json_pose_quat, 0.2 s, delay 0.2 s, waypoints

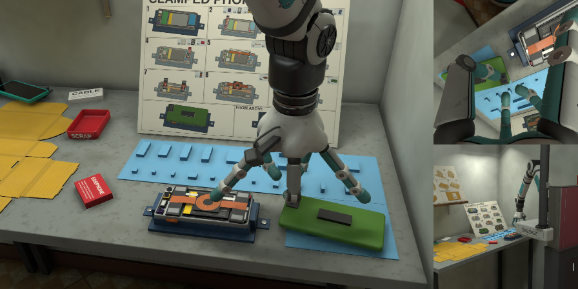R 565 -163 59, 0 1 -100, 93 37 0, 36, tips 0 -27 133, 112 -37 130, 15 21 133, -15 21 133, -111 -36 131. Base. Camera 81 -281 485, 74 37 -57, 42 -91 -4
{"arm": {"position": [0.565, -0.163, 0.059], "rotation": [0.002, -0.560, -0.828, -0.003], "gripper": 0.036, "thumb": [0.000, -0.027, 0.133], "index": [0.112, -0.037, 0.130], "middle": [0.015, 0.021, 0.133], "ring": [-0.015, 0.021, 0.133], "little": [-0.111, -0.036, 0.131]}, "base": [0.000, 0.000, 0.000]}

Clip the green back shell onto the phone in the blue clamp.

{"arm": {"position": [0.571, -0.236, 0.051], "rotation": [-0.001, -0.674, -0.738, -0.002], "gripper": 0.029, "thumb": [0.000, -0.029, 0.132], "index": [0.112, -0.036, 0.130], "middle": [0.010, 0.015, 0.130], "ring": [-0.011, 0.015, 0.130], "little": [-0.111, -0.036, 0.130]}}
